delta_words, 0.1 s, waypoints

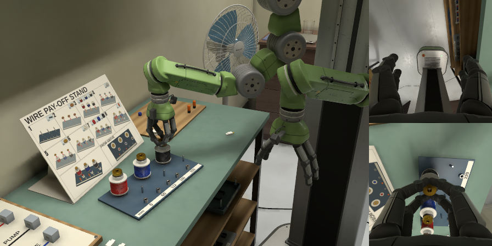R -94 651 1172, 0 100 0, 86 0 -52, 0, tips 19 -8 145, 18 4 146, -18 5 146, -18 -7 146. L 255 577 871, 0 100 0, -74 0 67, 126, tips 18 74 147, 18 -74 147, -18 -74 147, -18 74 147. Base. Camera 748, -1 45 89, 100 3 0

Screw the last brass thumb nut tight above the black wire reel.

R away 1 cw 26t499508496i500485492m500486493r500516492 L right 0 tipaway 0 B500500500
